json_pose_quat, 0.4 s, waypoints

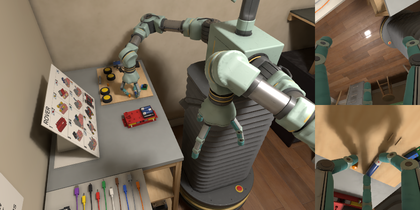R 465 -275 25, 0 0 -100, -100 2 0, 50, tips 0 -30 145, 31 16 146, -31 16 146. L 332 369 313, 0 0 -100, 0 -100 0, 142, tips 0 82 147, 71 -41 147, -71 -41 147. Base. Camera 596 734 825, -20 -72 -67, -96 28 -2
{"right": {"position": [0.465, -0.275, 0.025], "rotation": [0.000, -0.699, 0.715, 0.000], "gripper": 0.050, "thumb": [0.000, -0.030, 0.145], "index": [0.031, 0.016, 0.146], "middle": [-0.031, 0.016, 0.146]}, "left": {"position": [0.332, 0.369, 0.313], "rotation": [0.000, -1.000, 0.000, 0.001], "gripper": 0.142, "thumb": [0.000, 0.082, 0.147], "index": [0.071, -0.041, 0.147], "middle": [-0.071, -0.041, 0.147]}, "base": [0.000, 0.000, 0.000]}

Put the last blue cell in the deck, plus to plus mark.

{"right": {"position": [0.463, -0.263, 0.069], "rotation": [0.000, -0.667, 0.745, 0.000], "gripper": 0.035, "index": [0.025, 0.014, 0.145], "middle": [-0.025, 0.014, 0.145]}}
